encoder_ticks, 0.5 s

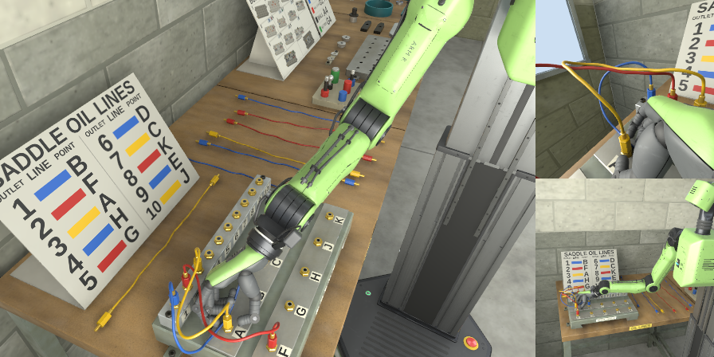R joints 9 17 80 -40 76, 607 -302 67, 54 36 -76, 55 -84 -1, 16, tips 17 26 106, 18 68 107, 6 44 77, -10 40 66. Torso joints 868. Base. Camera 887 -75 706, -66 -38 -65, -52 86 3
2156,2238,2961,1594,2911,16,17,26,106,18,68,107,6,44,77,-10,40,66,868,0,0,2048

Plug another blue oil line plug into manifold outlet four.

2040,2311,3227,1441,2984,14,17,27,106,18,68,107,6,43,74,-10,41,66,868,0,0,2048
